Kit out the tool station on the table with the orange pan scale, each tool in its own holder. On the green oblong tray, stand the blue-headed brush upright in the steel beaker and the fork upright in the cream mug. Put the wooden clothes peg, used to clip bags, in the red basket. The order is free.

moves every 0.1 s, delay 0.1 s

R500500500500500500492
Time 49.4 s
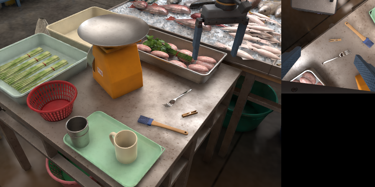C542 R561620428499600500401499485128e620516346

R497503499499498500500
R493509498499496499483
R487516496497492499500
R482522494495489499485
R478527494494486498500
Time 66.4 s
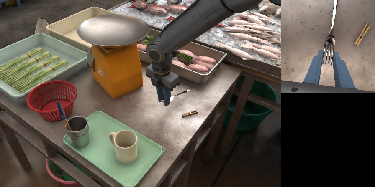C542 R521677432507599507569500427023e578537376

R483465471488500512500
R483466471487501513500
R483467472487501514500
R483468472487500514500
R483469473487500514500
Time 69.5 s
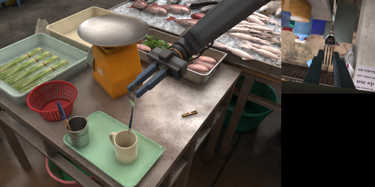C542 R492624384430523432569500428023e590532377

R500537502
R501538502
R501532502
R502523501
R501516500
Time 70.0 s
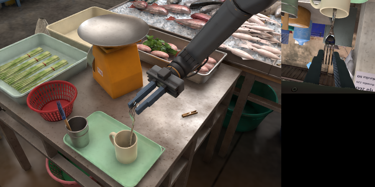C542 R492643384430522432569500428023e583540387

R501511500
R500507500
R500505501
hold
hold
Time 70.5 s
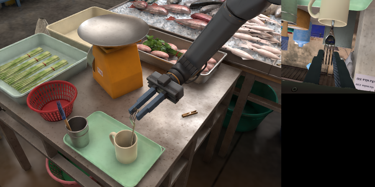C542 R493648384430522432570500428023e580544389

R500502500
hold
R500500500500500500500
hold
hold
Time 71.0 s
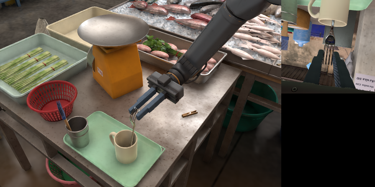C542 R493648385430522432570500428023e580544390

hold
R500500500500500500519
hold
hold
hold
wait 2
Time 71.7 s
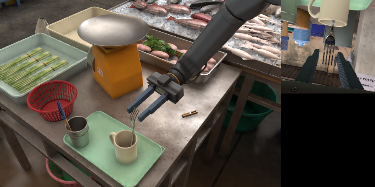C542 R493648385430521432570500428042e580544390

hold
hold
R505495504501500499500
R510489509
R517483515501501499500
R523483520502501498500
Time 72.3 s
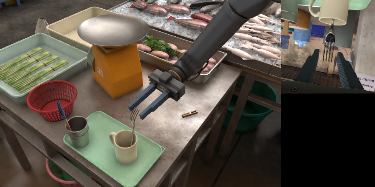C542 R495646386430523432570500428042e583542389

R530491524505503495500
R532503528507505492500
R534513527509506490500
R534521527510506488500
R534524526509507488500
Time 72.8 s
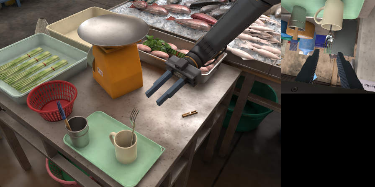C542 R512645401429539442563500423042e597534386

R534526526509508487500
R533526524509508487500
R531526523509508487500
R531527524508508486500
R533527525508508486500
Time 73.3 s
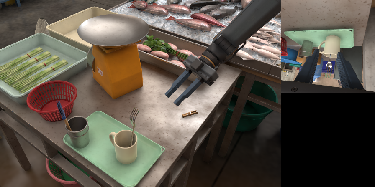C542 R528658413432560458553500415042e604531385

R534528526507508486500
R532528525507508486497
R528528522506507487500
R523525517505505489500
R516520512504504492500
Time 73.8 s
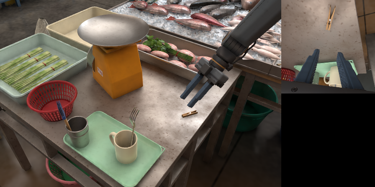C542 R544672426444579475540500408042e607531385

R509515506503502495500
R504510502501501497500
R501506501
hold
hold
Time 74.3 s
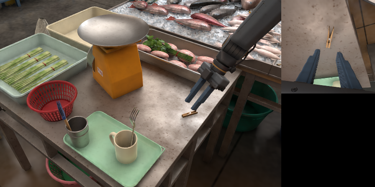C542 R549680429450585480536500407039e606532388

hold
R500503500
R500507501
R500516502500499500500
R500524501
R500522501
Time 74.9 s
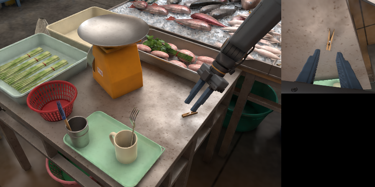C542 R549683430451585480537500407039e605534391

R500515500
R501510500
R500508500
R500504500
R500503500
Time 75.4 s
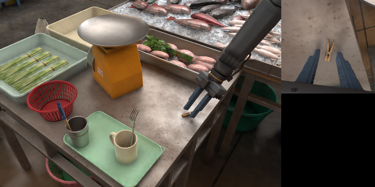C542 R549691430451585480537500407039e603539396

hold
hold
R500499500500500500461
hold
hold
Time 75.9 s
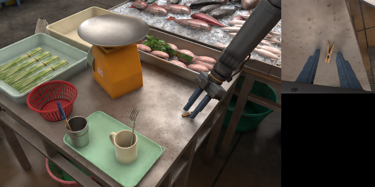C542 R549692430451585480537500407039e603539397

hold
hold
hold
hold
hold
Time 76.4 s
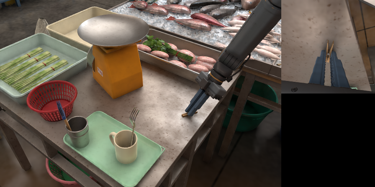C542 R549692430451585480537500407011e603539397

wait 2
R498497500
R494493499
R483487497500501499500
R471483495501503499500
R461480492501504499500
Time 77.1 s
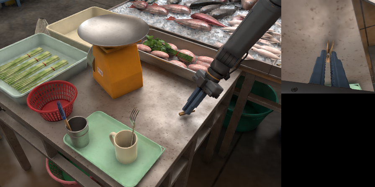C542 R544688429451585481536500407011e602537394

R455480491501505499500
R452480491500505499500
R452481492500505499500
R452481492500505499500
R453482491501505499500
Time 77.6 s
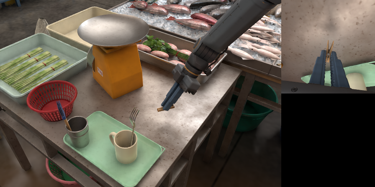C542 R517677424453587487527500404011e592533381

R453483491501504499500
R453483492500504499500
R452484492500505500500
R452484492500505500500
R452484492500505500500
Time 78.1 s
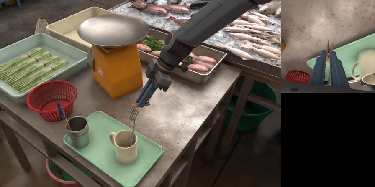C542 R495669419453588491519500402011e585533375

R452484492500504500500
R452484491500504501500
R452485492500505501500
R452487493500506501500
R451488495500507501500
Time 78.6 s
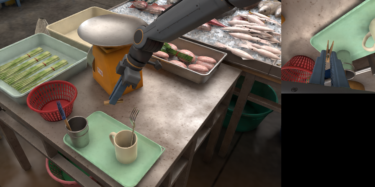C542 R466660414453588495509500400011e573538370

R451490500500508502500
R450492506500508503500
R451496512500507503500
R451499517501507503500
R452502521501507502500
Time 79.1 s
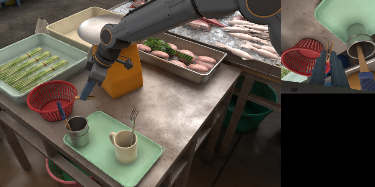C542 R442657417451587501497499400011e562546371

R454503524500506502500
R456506526500505503500
R459507525501505503500
R465508522501504502500
R472508518501503502500
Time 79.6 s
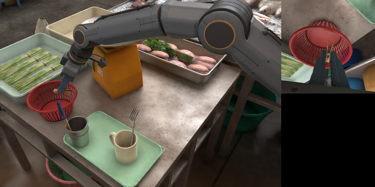C542 R419660429449586506487500401011e547567377

R482508512
R490507507
R496504503
R498503501500501500500
hold
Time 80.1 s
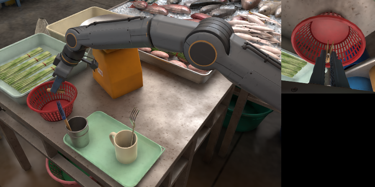C542 R412664434448585508485500401011e541580380

hold
hold
R500507500
R498516500
R497526500
R498531500
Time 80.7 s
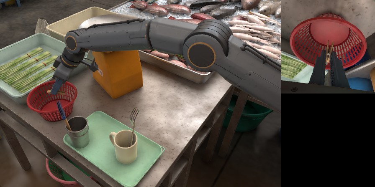C542 R411667434448585508485500401011e540582381

R499537500
R499538500
R499533500
R499523500
R500516500
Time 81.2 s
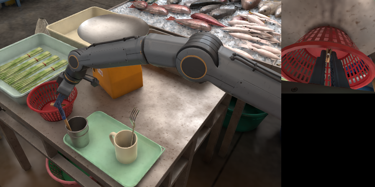C542 R410687434448585508485500401011e537593382

R500511500
R501507500
R500504500
R500502500
hold
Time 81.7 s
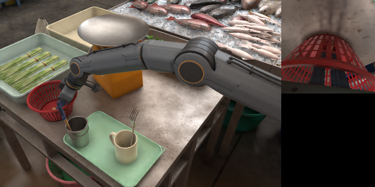C542 R410691434448585508484500401011e536595382

hold
R501500500500500500516
hold
R500500500
hold
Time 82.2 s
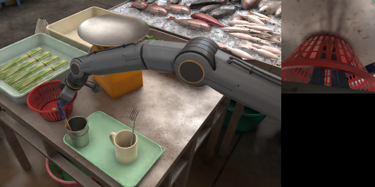C542 R411691433447585508484500401011e536595382

hold
hold
R500495500
R500486500
R501474500
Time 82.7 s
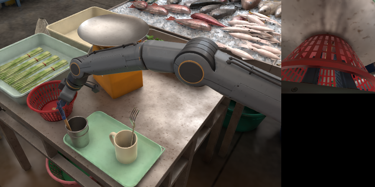C542 R410691433448585508484500401027e536595382

R501463500
R500454500
R500447500
R500444500500500500522
R501443500
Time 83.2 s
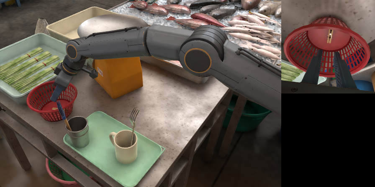C542 R410671433447585508484500401027e539584381

R501448500500500500540
R501453500500500499540
R500462500500500499522
R500471500
R500480500
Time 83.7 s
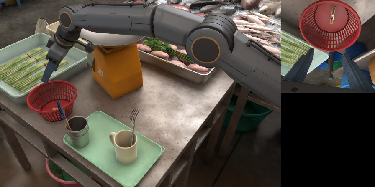C542 R411643433448585509484500401067e542577379

R500486500
R500492500
hold
hold
hold
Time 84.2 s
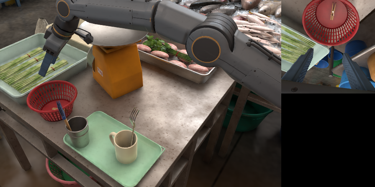C542 R411638433448585508484500401070e542577379

hold
hold
hold
hold
hold
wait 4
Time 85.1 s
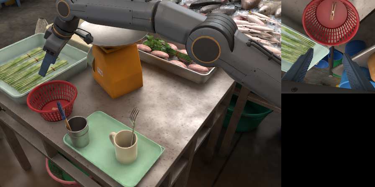C542 R411638433448585508484500401070e542577379

hold
hold
hold
hold
hold
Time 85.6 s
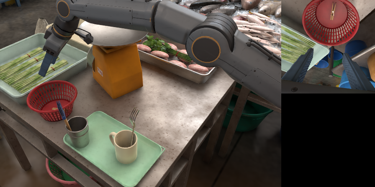C542 R411638433448585508484500401070e542577379

done
